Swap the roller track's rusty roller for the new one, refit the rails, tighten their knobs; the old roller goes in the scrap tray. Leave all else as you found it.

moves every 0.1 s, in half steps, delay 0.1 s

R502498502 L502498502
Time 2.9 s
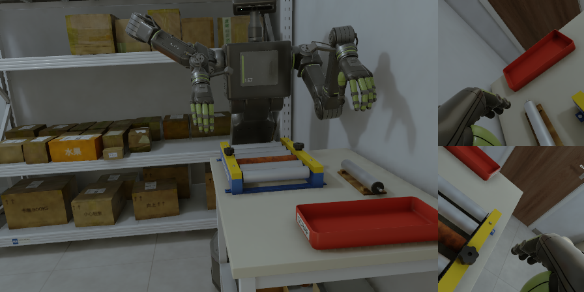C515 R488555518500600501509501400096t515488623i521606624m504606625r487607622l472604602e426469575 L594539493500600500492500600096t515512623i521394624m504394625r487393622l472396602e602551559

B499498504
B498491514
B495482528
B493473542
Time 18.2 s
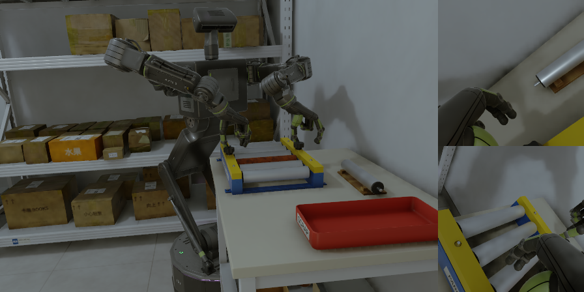C515 R508572513500600500584500554054t528515624i524584626m506585625r490540566l479539560e423496513 L567572515500600501400500496059t504489623i523415626m506416625r490460566l479461560e575516580

R544502475t490490500 L527502464t510504501
R549500505500504500500t491500500 L543500486500504500500t508500501
R537496530498504499500t490506500 L544496511498506499500t506498500
R516494548500504500500t493509500 L531494531498506499500t503496500
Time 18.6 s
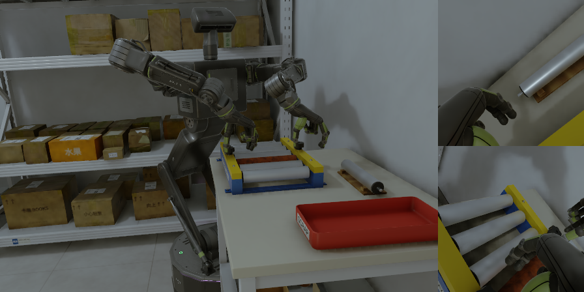C515 R516573509500600500586500550071t515498624i524584626m506585625r490540566l479539560e431494510 L573573507500600501400500500067t516498624i523415626m506416625r490460566l479461560e576516581

R493496550500506500500t498510500 L512494544498506499500t500495500e538486523
R470498541500506500500t504509501 L492496547500506500500t494495500
R455498522500506500500t509505501 L469498540502506501500t492499500
R449500499502508501500t511498501 L451500522502508501500t490505500
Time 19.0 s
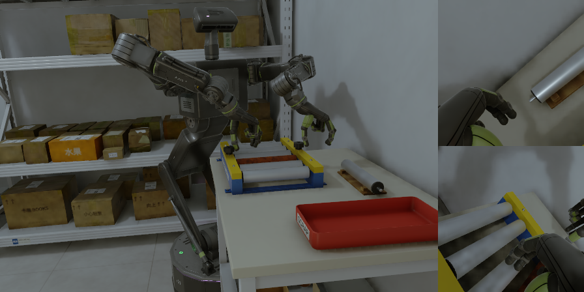C515 R515572517501600499588500548052t505517623i524584626m506585625r490540566l479539560e427491513 L577572515500600500400500503053t524484624i523415626m506416625r490460566l479461560e584514586

R456504476502508501500t511490501e470510507 L444500496502510501500t489510500
R470506458502506501500t507483502 L449502472500508500500t493515500
R493506443500506500500t500479502 L464502451500506500500t499516500e456518471
R517504435500506500500t493479501 L485502436500506500500t506512501e451526469
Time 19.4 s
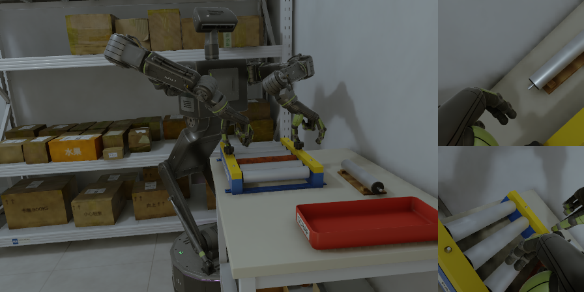C515 R509572513500600501590500544051t528519624i524584626m506585625r490540566l479539560e423493514 L568572514500600500400501508060t505490623i523415626m506416625r490460566l479461560e578515582

R542504452498504499500t490485500 L514502445500504500500t509504501e465522480
R562502493500504500500t491496499 L549502469499504502500t505497501e498516499
R556496535t494505500 L564496505499506502500t504494501e533502519
R531494563498504499500t495509500 L555494541498506499500t502494500e556488535
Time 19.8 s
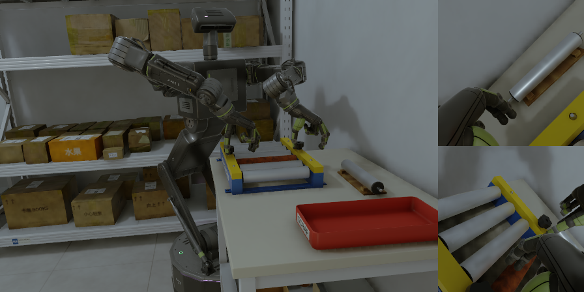C515 R518573506500600501592500540070t519500624i524584626m506585625r490540566l479539560e433491511 L573573503500600501401500512065t514496624i523415626m506416625r490460566l479461560e577518581

R507496557498504499500 L531496545498504499500e548488533
R497496528 L509494522
hold
hold
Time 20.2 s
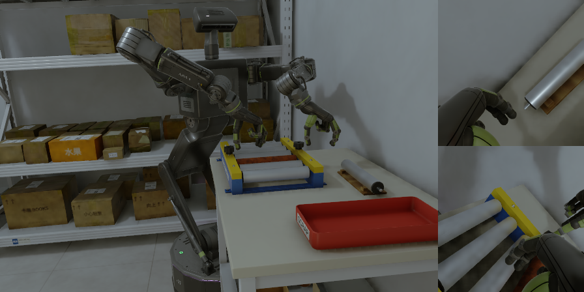C515 R520572515500600500592500538061t515508624i524584626m506585625r490540566l479539560e434488512 L579572510500600500401500514060t515491624i523415626m506416625r490460566l479461560e583516585

hold
L502498505
R501496507
R501496507
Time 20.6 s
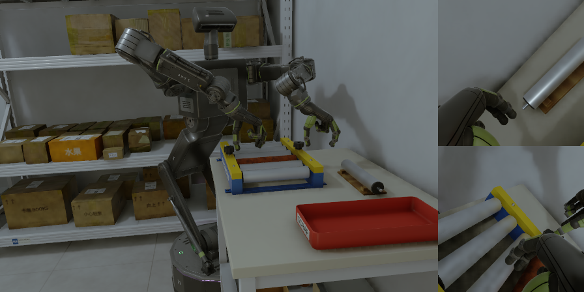C515 R520572514500600500592500538061t515509624i524584626m506585625r490540566l479539560e434488512 L579573510500600500401500514060t515491624i523415626m506416625r490460566l479461560e583516585

hold
R501498503
hold
hold
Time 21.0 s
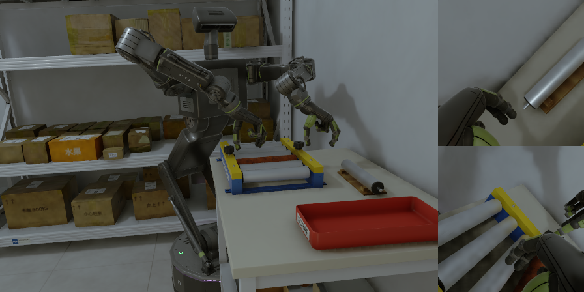C515 R521572515500600500592500538061t515509624i524584626m506585625r490540566l479539560e434488512 L579572510500600500401500514060t515491624i523415626m506416625r490460566l479461560e583516585

hold
Re494516495
Re487528491
Re483534489
R498498504t500504500i500497500m500497500e480536490 L498498504t500497500i500502500m500503500
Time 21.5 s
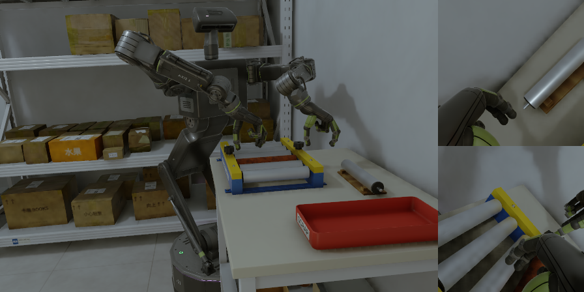C515 R521572515500600500592500538061t515509624i524584626m506585625r490540566l479539560e432492511 L579572510500600500401500514060t515491624i523415626m506416625r490460566l479461560e583516585

R480498517t500506500i499498500l500500499e469524500 L484498519t500495500i500501500
R454498533t500502500l501500500 L465500538t500498500
R438496520t500506500i499497500m500497500r500500499l500500499 L455496536t500495500i500502500m500503500l500500499
R434498494t500499500i500499500m500499500r500501500l501500500 L447498520t498507501m500501500l500501500
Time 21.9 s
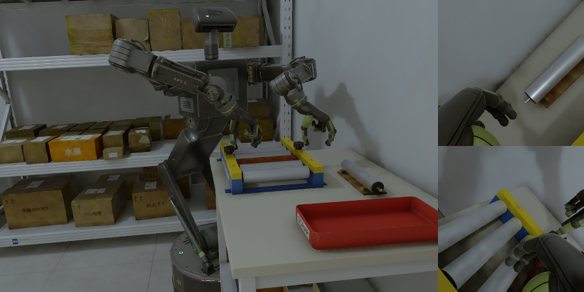C515 R514572519500600500592500538054t515513624i523582626m506582625r490540566l479539560e422496513 L575572514500600500401500514047t516480624i523417626m506418625r490460566l479461560e585516587

R446500460t500499500r500501500 L449500494t500512501l500501500
R466500438m500501500r500500501 L458502472t503516502m500499500l500500501
R485500450 L480500456t509513501
L506500454t511506501
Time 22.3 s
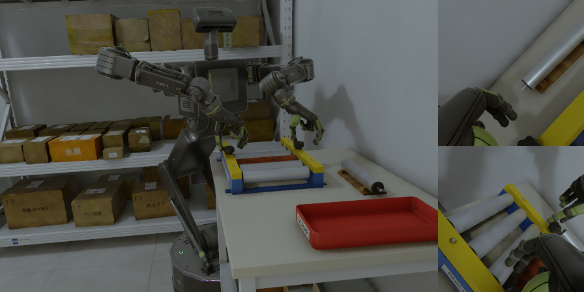C515 R504572510501600500592499538054t515512624i523581626m506581625r490540566l479539559e414502515 L566572513500600500401500515058t509491624i523418626m506419625r490460566l479461560e579517582

L529498470t508501500
L538496490t501496500l500500499
L511496496t498494500e493496496
L467498495e471496483
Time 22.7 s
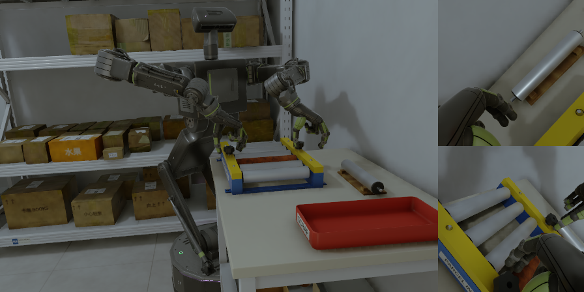C515 R504572508500600500592500538054t515512624i523581626m506581625r490540566l479539559e415501514 L572573506500600500401500514059t519493625i523418626m506419625r490460566l478461560e577517581

L447498516t496495500e486496493
R497498501500502500500 L454496546500502500500t499498500
R501496503500522500500 L478494545500520500500
R503496504500546500500 L493498523500544500500
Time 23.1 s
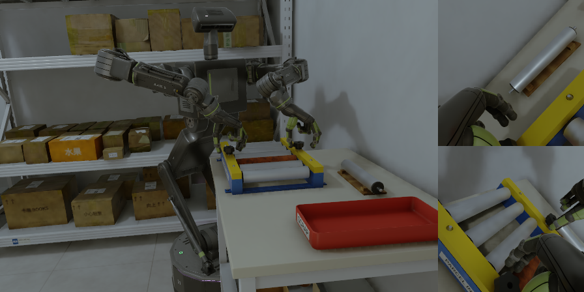C515 R504572508500600500593500536054t515512624i523581626m506581625r490540566l479539559e414501515 L562572511500600500401500517054t515487625i523418626m506419625r490460566l478461559e579516582

R503496504500558500500 L501498507500558500500
R501496503500558500500e490472515 L501498503500560500500
R500496504501552498500 L499498502500554500500
R500498504501550498500e516450513 L499498502500548500500e533492528
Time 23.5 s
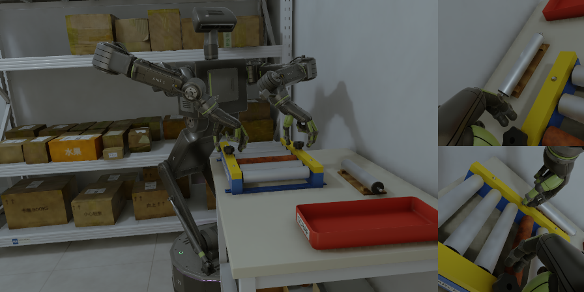C515 R504572508500600500600500496054t515512624i523581626m506581625r490540566l479539559e412494519 L562572513500600500416500555054t515487625i523418626m506419625r490460566l478461559e588516589

R500498504500548500500 L501496503500548500500
R500498504500550500500 L503496504500550500500
R501498503500558500500 L501498503500556500500
R502496501500566500500 L499498502500564500500
